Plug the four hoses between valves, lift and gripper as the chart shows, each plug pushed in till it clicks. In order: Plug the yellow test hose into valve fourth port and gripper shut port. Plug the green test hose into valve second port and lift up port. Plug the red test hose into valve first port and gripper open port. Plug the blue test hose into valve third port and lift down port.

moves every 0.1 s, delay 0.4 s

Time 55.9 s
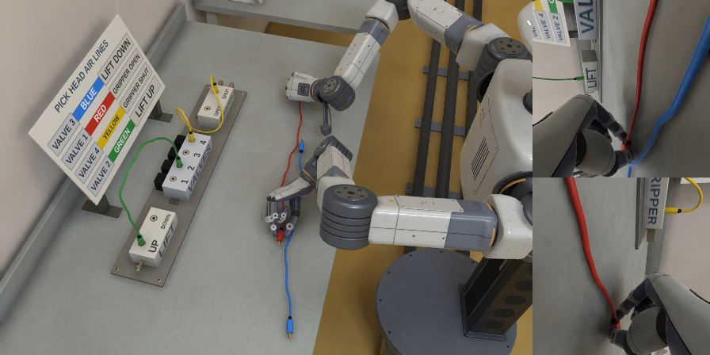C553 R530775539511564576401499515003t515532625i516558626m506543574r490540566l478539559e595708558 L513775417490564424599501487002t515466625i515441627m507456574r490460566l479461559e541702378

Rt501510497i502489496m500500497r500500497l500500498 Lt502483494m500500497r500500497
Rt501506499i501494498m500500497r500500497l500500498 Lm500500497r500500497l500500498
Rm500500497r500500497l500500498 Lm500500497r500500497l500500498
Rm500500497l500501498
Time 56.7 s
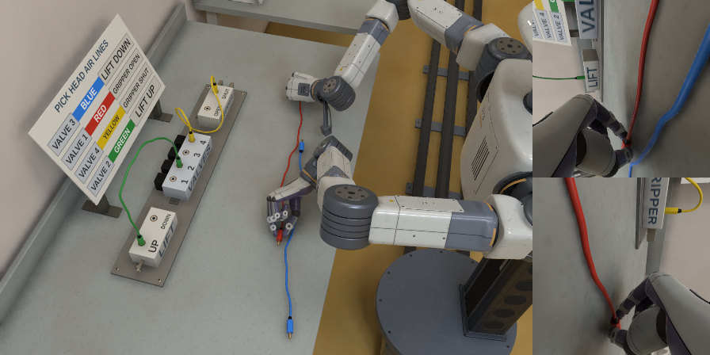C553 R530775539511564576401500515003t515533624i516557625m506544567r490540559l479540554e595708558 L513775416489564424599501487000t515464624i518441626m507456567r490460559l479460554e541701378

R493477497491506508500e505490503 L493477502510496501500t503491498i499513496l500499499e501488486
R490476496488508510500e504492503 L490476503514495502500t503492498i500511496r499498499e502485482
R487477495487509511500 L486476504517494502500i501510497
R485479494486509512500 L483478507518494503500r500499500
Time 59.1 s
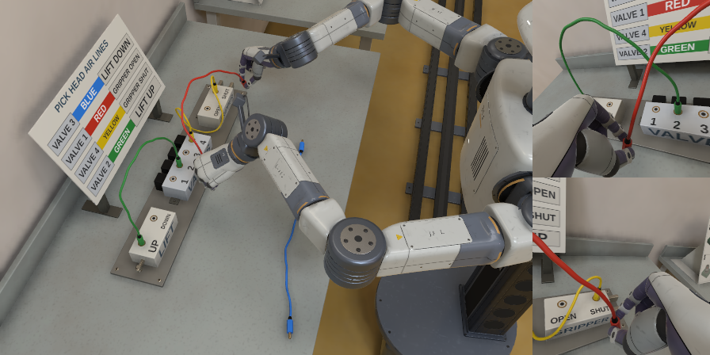C553 R488747518460591492450485585003t515533624i516557625m507545564r490542557l478541552e586709552 L469747439484593532592502540002t516466625i516442626m507455563r490457556l478458551e542704361

R475505493489507510500e487510487 L475506510513495502500t501482494i503518493
R471508494493504506500e484508483 L473508511507497502500t502482494i504519493e497508524
R471509495497502503500 L474509511503499501500e497503529
R477509498t501508498r500501499l500500499 L479508508
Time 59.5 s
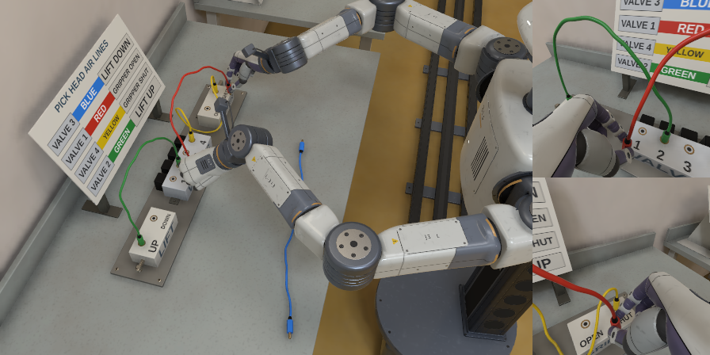C553 R478747515444581482463496593003t515533624i516557625m507545564r490542557l478541552e582713548 L459748443476582552588496547001t515465624i516442626m507455563r490457556l478458551e542710363

R486508500t501510497i501492497m500500499 L487507505
Rt500508498i501491497r500501499l500501499
Rt500507498i501492498 Lt504487496i498514494r500500499
R500500500 Lt505492498i497510496
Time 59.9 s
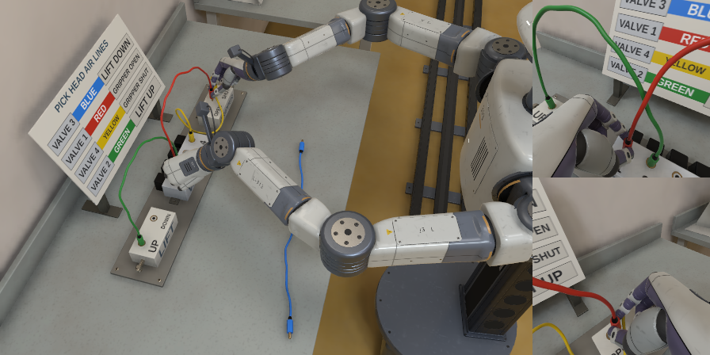C553 R468750513439576479467500594003t515533624i516557625m507545564r490542557l478541552e578715543 L449751447474578557587493549001t515465624i520442626m507455563r490457556l478458551e541712370

R500500500
Rt501508498i502491497 Li500509497r500500501l500500501
Lt502490497m500500501
hold
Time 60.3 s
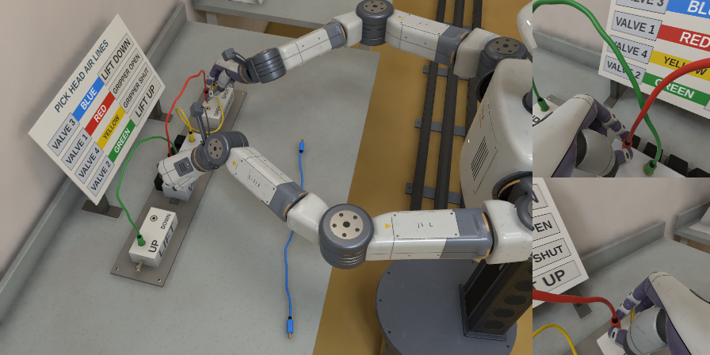C553 R465752513438576479467500594003t515533624i516557626m507545563r490543556l478542551e576716540 L447752448474578557587493549001t514465624i518442626m507455563r490457556l478458551e541713375

hold
R500501500 L500501500499500501500
R499502500499500500500 L500503499499500502500
R499504500 L500504499498500504500
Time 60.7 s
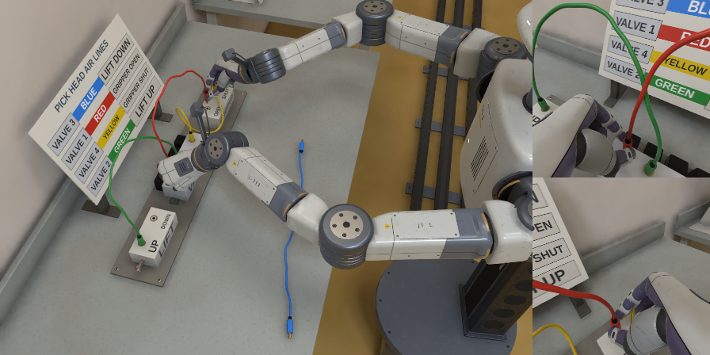C553 R465752513438576479467500594003t515533624i517557626m507545563r490543556l478542551e575716540 L447752448474578557587493549002t517466625i516442626m507455563r490457557l478458551e541713375

R499505499499500499500 L500505499498500505500t500490497
R500505499499500499500 L500505501498500505500
R500504499 L500505500498500503500
R500504500 L500505500
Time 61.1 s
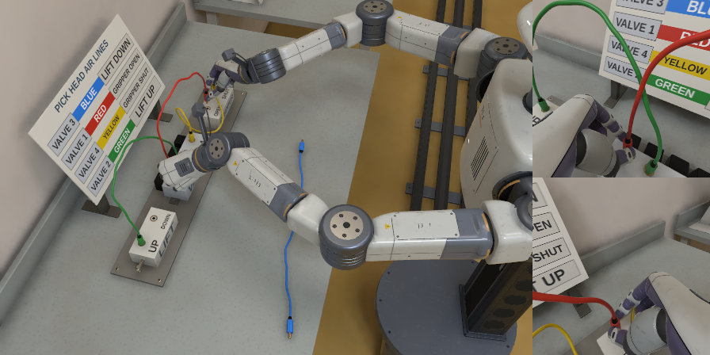C553 R465752513438576478467500594003t515533624i517557626m507545563r490543556l478542551e575716540 L447753448472578556587497549002t517466625i516442626m507455563r490457557l478458551e541714374

R500505500 L500505500
R500506500 L500506500
R500506500 L500506500
R500507500 L500507500
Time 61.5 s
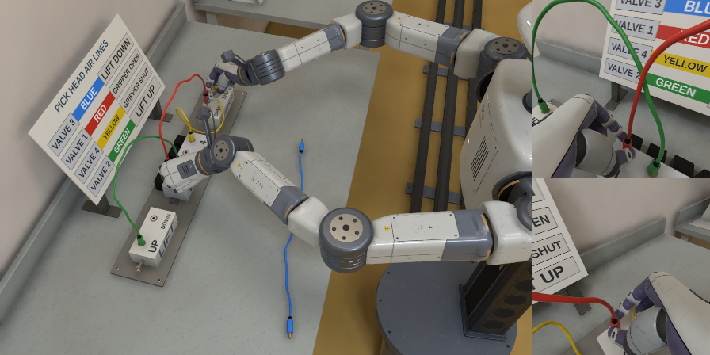C553 R465754513439576478467501594003t515533624i517557626m507545563r490543556l478542551e575717540 L447755448468578554587502549002t516466625i516442626m507455564r490457557l478458551e541715374

R500507500 L500507500
R500506500 L500507500
Ri501491497 L500506500500500500500t500489496i502512496l501500500
Rt501511497i501489496 Lt499487496i502513496r500500499
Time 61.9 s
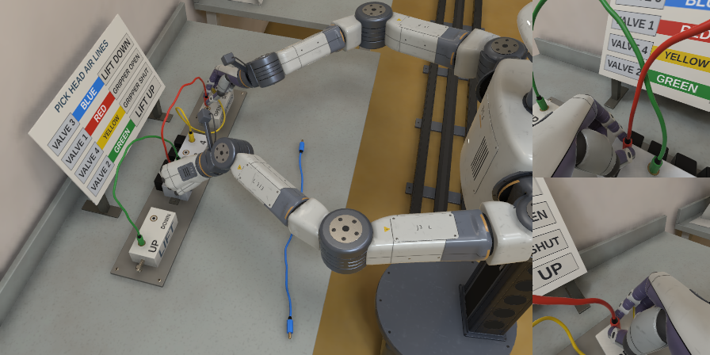C553 R465756513439576478467501594003t515533624i517557626m507545563r490543556l478542551e575718539 L447757448468578554587502549002t516466625i516442626m507455564r490457557l478458551e542716374

Rt500513496i501487495 Lt500486496i503515495m500500499
Rt501514496i502486495 Lt500484495i503517494
Rt502520493i504480492 Lt501478492i504523491
R499505500t503530487i506471485m500500501r500500501l501499501 L499505501t502468485i506532483m500500501
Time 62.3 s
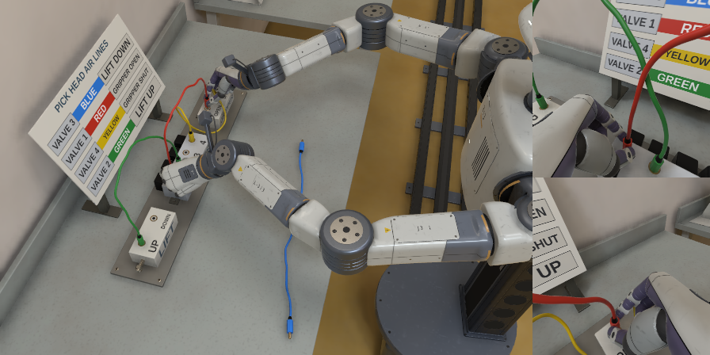C553 R465757512439576478467501594003t516533624i517557625m507545563r490543556l478542551e575719539 L447758448467578554587502549002t517465624i516442626m507455564r490457557l478458551e542717374

R498506500t504534484i507468482 L499506502t503466483i507534481
R498508500i507467481m500501500r500501500 L499509502t503465483i507535481m500499500
R498510500m500500499l500500499 L499511502
R498512499t504534484 L499513502m500500499
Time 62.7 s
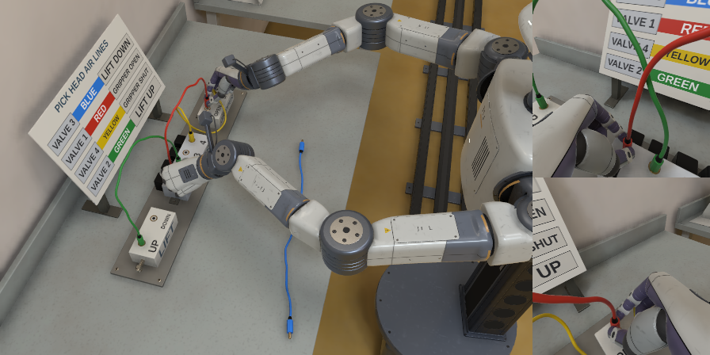C553 R465757513439576478467501594002t515533624i516556625m507545563r490543556l478542551e575719539 L447758448467577554587502549001t516465625i516443626m507455563r490457556l478458551e542717374

R498514499 L499513502
L499513502
R498511500
hold
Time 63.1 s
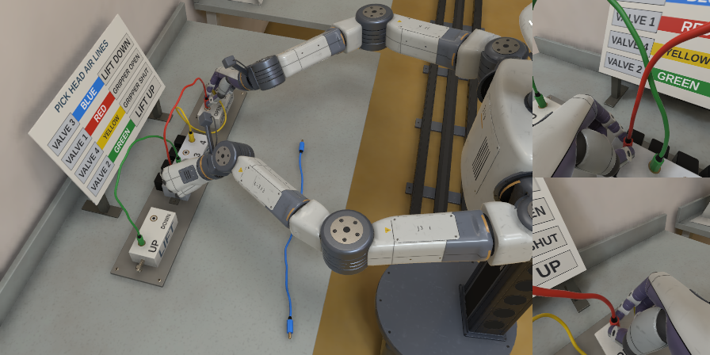C553 R465758513438576478467501594001t516534624i516556625m507545563r490543556l478541551e575719539 L447759448467577554587503549001t516464624i516443626m507454563r490457556l478458551e542718374

hold
R497512499 L498513502
R497513499 L498515502
R497516498 L498518503
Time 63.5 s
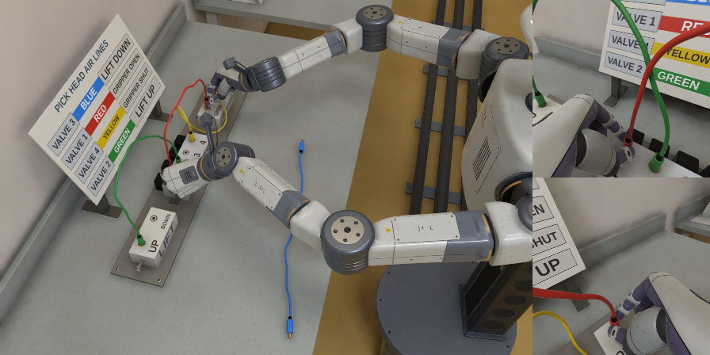C553 R465759512438575478467501594001t516534624i516556625m507545563r490543556l478541551e575720539 L447759448467577554587503549000t517464624i516443626m507455562r490457556l478458551e542718375

R497518499 L498520503
R496518499
hold
hold
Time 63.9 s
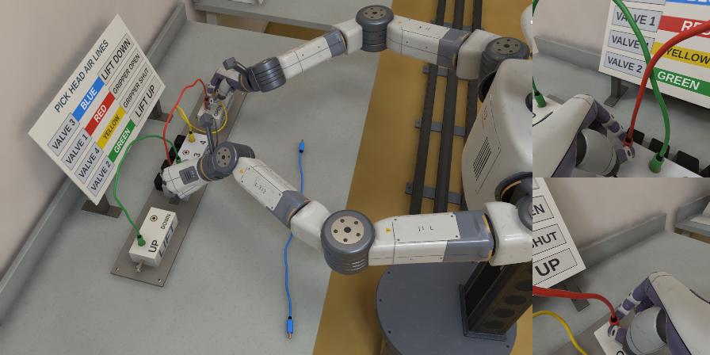C553 R465759512438575478467501595001t516534624i516556625m507545563r490543556l478541551e575720539 L447759448466577555587503549000t517464624i516443626m507455562r490457556l478458551e542719375

hold
R499507500i506467482 L499509501t502474489i505528487
R500501500t501525490i504476489m500500502r500499501l500499501e501494503 L500503500t500491497i501510497
R500500501t499507497i501496497m500500505r500499504l501498505 L500502500t500501500i500499500e500495496
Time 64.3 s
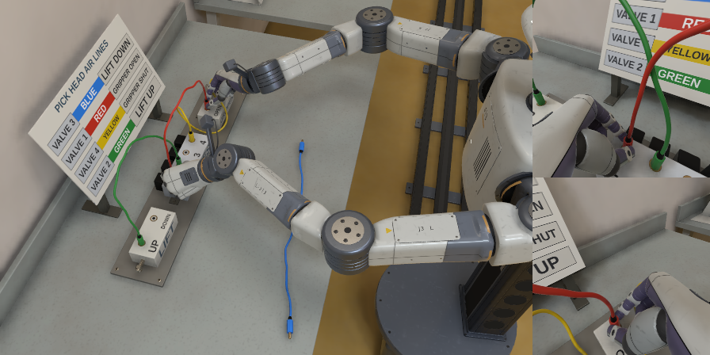C553 R465760512438575478467500595001t517534624i517556625m507545563r490543556l478541551e575721538 L447760448466577554587503549000t517464624i516443626m507455562r490457556l478458551e542719375

R502500501t498494500i498510500m500498508r500498505l501497506 L501502499t500503500i500497500
R510499504t498492500i498512500m500499509r500498508l501499506 L505500493t500505500i500495500
R519496507t498492501i498512501m499500507l500500504 L509497485t498510500i499490499m500501505r500501502l501502502
R528493508501499499500t499496501i498509500m499500504r500499503 L514494477t498507500i499492499m500501504r500502506l500501502
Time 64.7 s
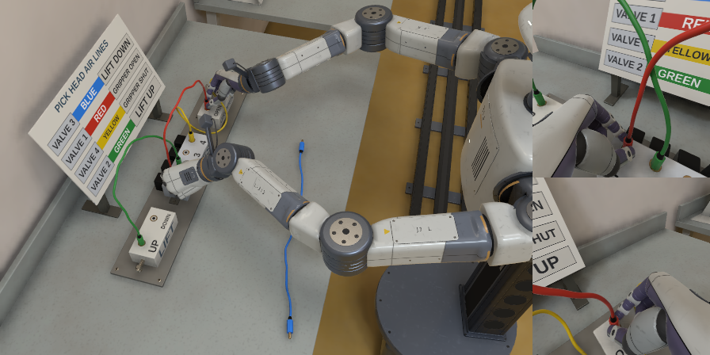C553 R465760512439576478467501594002t517534624i517556626m507545564r490543557l478541552e575720539 L447760448467577554587502549002t517465624i516442626m507455562r490457556l478458551e542719374

R532492507503498497500i499507500m500500503r500500501l500500501 L517492472498501500500i499496499m499501507r500501504l500502505
R530492504508495494500m500500502 L519491471493502498500t499500500m499501507l500500504
R525492499511492491500t500501500e509486510 L521491471487504496500i500501500m500500503r500500502l500501502e503483472
R522493495513491489500i499501500m500500498e504484506 L522492472484505495500m500500502l500500502e504479476
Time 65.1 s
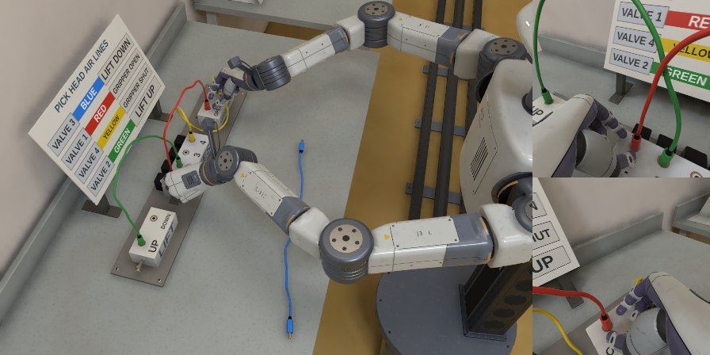C553 R470759514439576478467501594014t515526624i515566625m506544574r490540565l479539559e578719542 L449760444468578554587502549013t516473625i516434626m507456565r490458558l479459552e542718370

R521493493513491489500i500499500e501485503 L522493471483505495500m500500502r500500502e505480478
R521495490514490489500i500497500 L523495471483504495500m500500502r500500502e505484480
R520495489514490489500i500496500 L523495471483504495500m500499502r500500502l501500502e505484480
R519496488514491488500i500497500e498494499 L524496472484505495500r500500502e506484481
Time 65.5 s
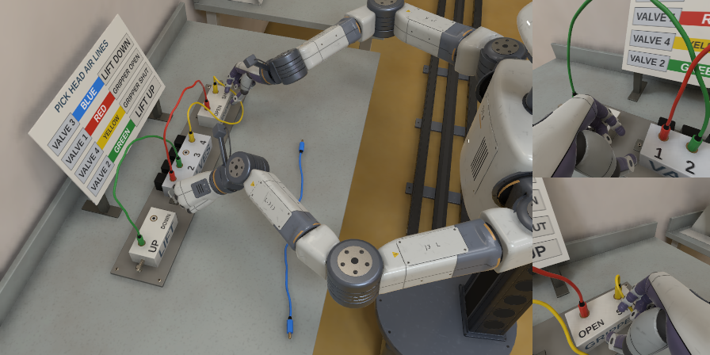C553 R481756515448584483460494591017t514526625i515572625m506544577r490540566l478539559e584716549 L457757432472584545589505546015t515474625i515432625m506457571r490459562l478460556e543714356

R519496487514491488500e494490495 L524496472483505495500
R519498486513491489500e493489494 L524498471483505495500r500501501l500501501
R519498485513491489500e493488494 L523498472483505496500r500501501
R519499485514491489500e492490492 L524499472483504496500e504494491
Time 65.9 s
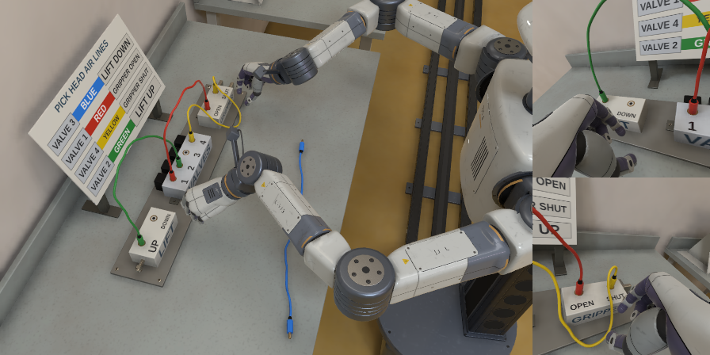C553 R490754512463593494446484583015t514526625i515569625m506544574r490540566l478539559e584711550 L467755420479594526592509539015t515474625i515432625m506457573r490459564l479460559e545707348

R518498484514490489500 L524498472483504495500e507490487
R519500484514491488500 L525500472484504495500e508489486
R518500484514491489500 L524500472484505495500
R518501483514491489500 L525501472483505495500
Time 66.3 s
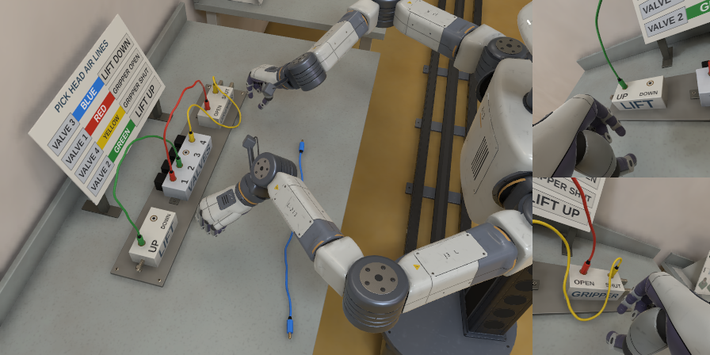C553 R500753506479597510432478570014t514526625i515568625m506544574r490540566l478539559e581706547 L478754406486599502595513529015t515474625i515432625m506456574r490460566l478461560e549701339

R518502484514491489500 L525501472483505495500
R518502483513491489500 L524502473483504496500
R518503483513491488500 L524503473483504496500
R518503483514491488500 L525503472483504495500e508492490
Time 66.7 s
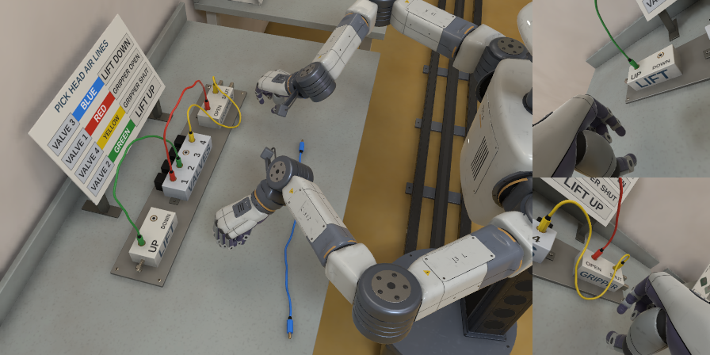C553 R507753501490596525422476558014t514526625i515568625m506544574r490540566l478539559e578703544 L487753396491598483597512521015t515474625i515432625m506456574r490460566l478461560e551697335

R518504482514491489500e487486480 L525504472484504495500e509492488
R518505482514491489500e487481478 L525504472484504495500
R518505482513491489500e487477474 L525505472483504495500
R518507483513491489500e488479473 L524507473483504496500
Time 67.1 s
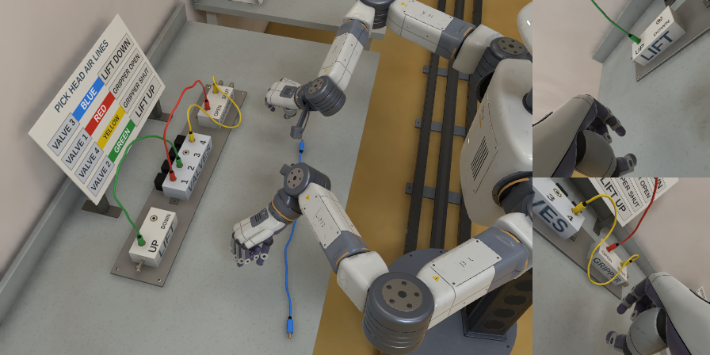C553 R514753495500591542412480543014t514526625i515568625m506544574r490540566l478539559e574701538 L497754384495592461599511513015t515474625i515432625m506456574r490460566l478461560e555695330

R517508484513491489500e488480470 L524508474484504496500
R515510486513491490500e489483470 L522509476486504496500
R513511487511492491500e491485472 L518510480487504496500
R509511491509494492500e493488476 L514512485489503497500
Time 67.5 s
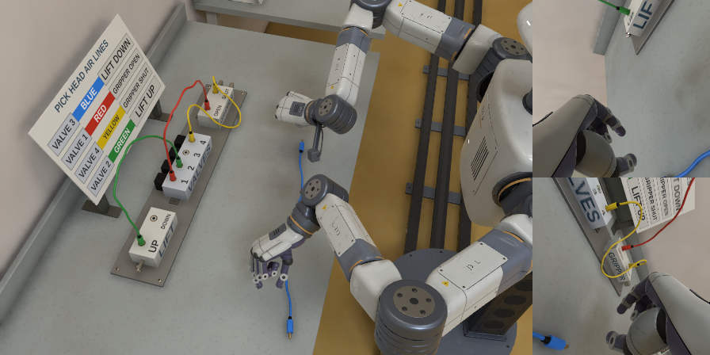C553 R523755488507579561404488526014t514526625i515568625m506544574r490540566l478539559e567692527 L508756370498579439600506504015t515474625i515432625m506456574r490460566l478461560e559693325

R505510494507496494500e494493480 L509512490492502498500
R502507498504498497500e497496490 L505508495495501499500
L502504499498500499500
hold
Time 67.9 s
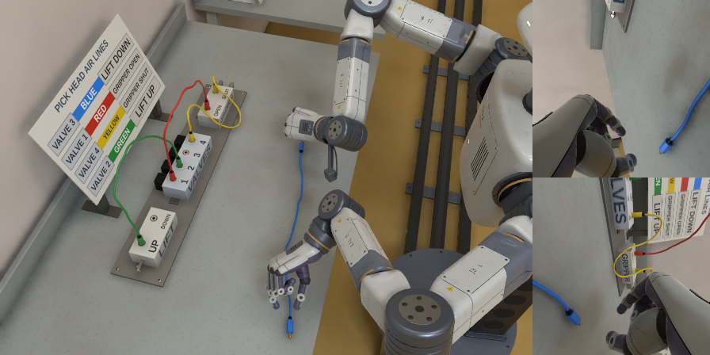C553 R528759483509567574401497514014t514526625i515568625m506544574r490540566l478539559e564686515 L516759361498567426600501498015t515474625i515432625m506456574r490460566l478461560e561694322

hold
hold
R500509500 L500509500
R500518500 L500518500
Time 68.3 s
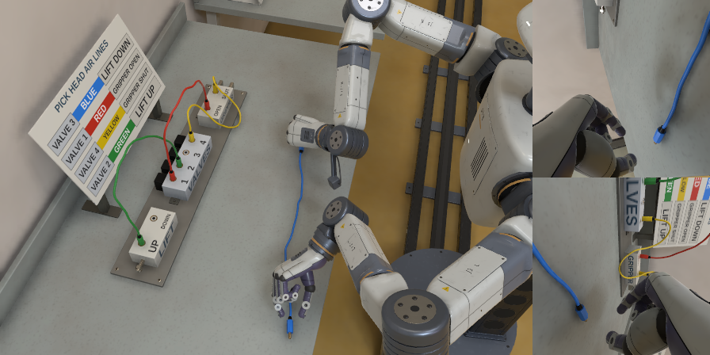C553 R529761483509564576401500512014t514526625i515568625m506544574r490540566l478539559e563685512 L517761360498564423600500497015t515474625i515432625m506456574r490460566l478461560e560694322

R500525500 L500524500
R499524500500501500500 L499525500
R500522499 L500522500
R500519499 L500519500
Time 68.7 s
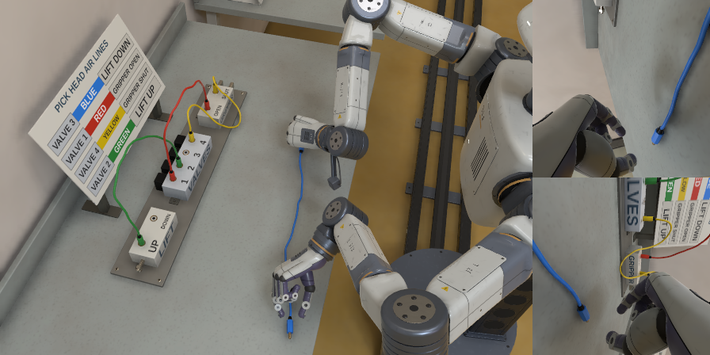C553 R529763483509564576401499512014t514526625i515568625m506544574r490540566l478539559e563686512 L518763360498564424600500497015t515474625i515432625m506456574r490460566l478461560e560695323

R500515500 L500515500e496504505
R500511501 L500511500e497503504
R500506500 L500505500
R500502500
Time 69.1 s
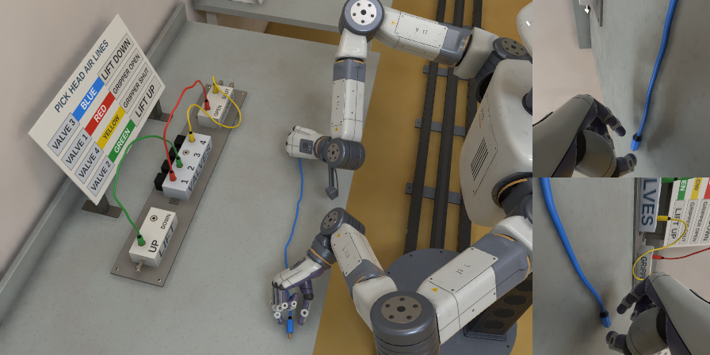C553 R529772483510564576401500513014t514526625i515568625m506544574r490540566l478539559e561693511 L517772360498564423600500497015t515474625i515432625m506456574r490460566l478461560e558700324

Rt501500500 Li500501500
Lt501500500
hold
Rt501506500i500495500 Lt501495500i500505500
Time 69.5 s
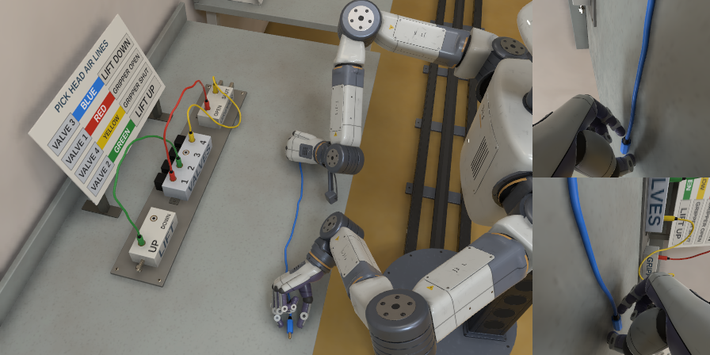C553 R529776483510564576401500513014t514526625i515568625m506544574r490540566l478539559e560696510 L517776360498564423600500497015t514474624i515432625m506456574r490460566l478461560e557702326

hold
Rt501506500i500495500 Lt501495500i501506500
Rt501506500i501495500 Lt501495500i501507500
Rt501506500i501495500 Lt501495500i501508500
Rt501506500i501494500 Lt501495500i501509499
Rt500502499i500497499 Lt500495500i501510499
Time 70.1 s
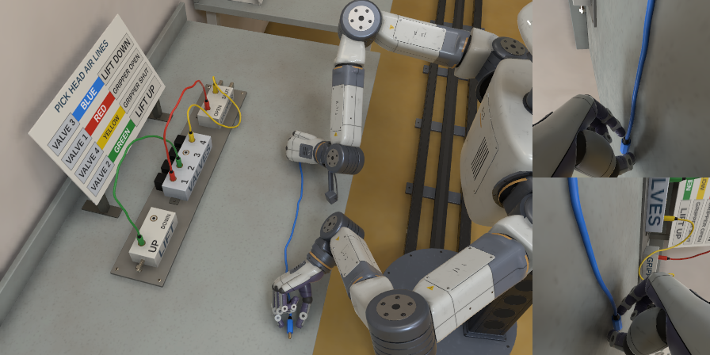C553 R529776483510564576401500513009t514530625i515564625m506544574r490540566l478539559e560696510 L517776360498564423600500497011t514471624i515433626m506456574r490460566l478461560e557702326

Rt501508497i501492497m500500499r500500499 Lt500495500i501510499
Rt501514495i502486495m500500497r500500497l501501498 Lt501494498i502510497l500500499
Rt501510497i501490497 Lt502488495i503516494m500500497r500500497l501500497
Rt501508498i501492498m500500497r500500497l501501497 Lt503482493i504521491
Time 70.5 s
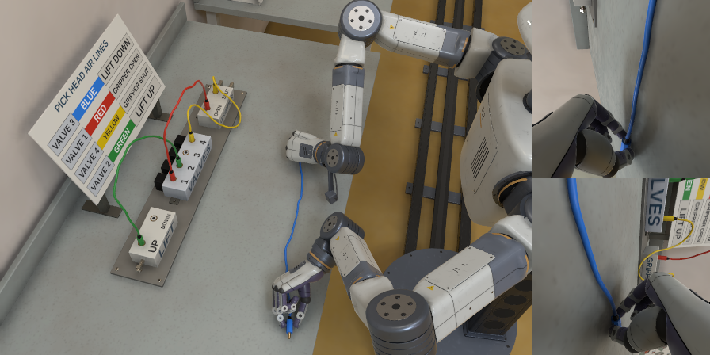C553 R529775483510564576401499513002t515535625i516561626m506544574r490540566l478539559e560696510 L517775360497564423600501497004t515466625i515438627m506456574r490460566l478461560e557702326

Ri501491497m500500497r500500497 Lm500500497r500500497l501499497
Rt502511497i502489497m500500497l500500498 Lt502482494m500500497r500500497l501499497
Rt501509497i501491497m500500497r500500497l500500498 Lm500500497r500500497
Rt502511496i502489496m500500497l500500498 Lm500500497r500500497l500500498
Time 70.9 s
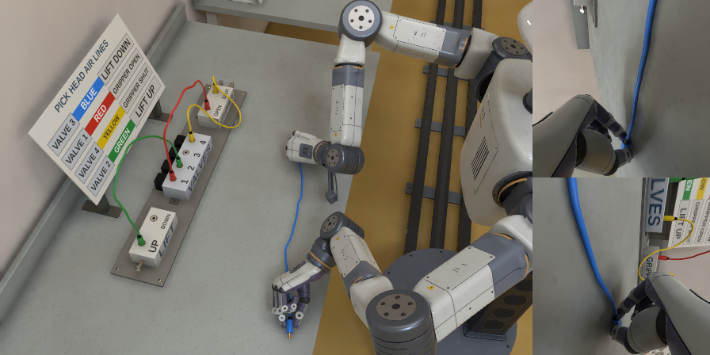C553 R529776483510564576401499513001t515536624i516560626m506544572r490540563l479540558e560696510 L517775360497564423600501497001t515464625i515440627m506456573r490460565l479461559e557702326

Rt501512496i502488496m500500497r500501497l500501498
Rt501508498i501492498m500500497l500501498 Lm500500497r500499497l500500498
R500499500t501510497i502489497m500500497l500501498 L501501500
R499492500t501512496i502488496m500500497r499501498 L500495500
